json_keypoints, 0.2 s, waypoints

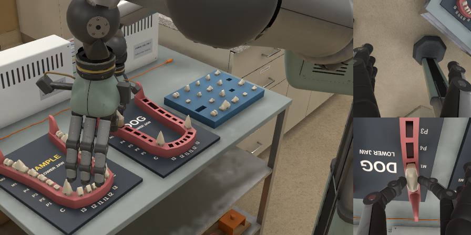R 578 -274 86, -2 2 -100, 36 93 1, 17, tips 0 -18 145, 23 89 139, 0 17 146, -23 89 139. L 425 317 403, 0 0 -100, 0 -100 0, 126, tips 0 76 145, 23 -74 147, 0 -74 147, -23 -74 147. Base. Camera 203 929 882, 13 -83 -54, -98 -18 5
{"right": {"points": [580.7, -276.4, 205.6, 571.2, -291.2, 85.5, 584.6, -256.7, 85.9], "thumb": [0.0, -18.0, 144.6], "index": [23.0, 89.4, 138.7], "middle": [0.0, 16.7, 146.4], "ring": [-23.0, 88.8, 138.9]}, "left": {"points": [424.9, 317.2, 522.6, 424.7, 244.1, 402.6, 424.6, 390.2, 402.6], "thumb": [0.0, 75.7, 144.9], "index": [23.0, -74.0, 146.6], "middle": [0.0, -74.0, 146.6], "ring": [-23.0, -74.0, 146.6]}, "base": [0.0, 0.0, 0.000]}

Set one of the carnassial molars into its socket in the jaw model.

{"right": {"points": [580.5, -275.7, 200.6, 573.9, -283.4, 80.6, 581.7, -263.4, 80.8], "thumb": [0.0, -14.5, 143.3], "index": [23.0, 89.5, 138.6], "middle": [0.0, 10.7, 144.5], "ring": [-23.0, 88.2, 139.6]}, "left": {"points": [424.9, 317.4, 522.5, 424.8, 244.4, 402.5, 424.7, 390.5, 402.5]}, "base": [0.0, -0.1, 0.000]}
